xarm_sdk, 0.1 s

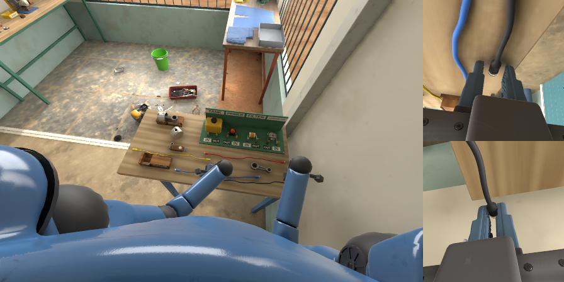R 384 -346 100, 1 -24 -97, 100 2 1, 12. L 370 103 20, -1 50 -86, -100 -3 0, 26. Base. Camera 98 10 888, 51 7 -85, 14 -99 0
right.set_servo_cartesian([384.4, -346.0, 99.7, 179.6, 14.2, 90.9])
right.set_gripper_position(106)
left.set_servo_cartesian([369.7, 103.3, 20.2, -179.9, 30.3, -88.1])
left.set_gripper_position(235)
base.move(0.0, 0.0, 0.0)

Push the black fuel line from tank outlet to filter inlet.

right.set_servo_cartesian([384.6, -346.0, 99.6, 179.6, 14.1, 90.9])
right.set_gripper_position(2)
left.set_servo_cartesian([369.5, 104.4, 17.4, -179.8, 30.3, -88.1])
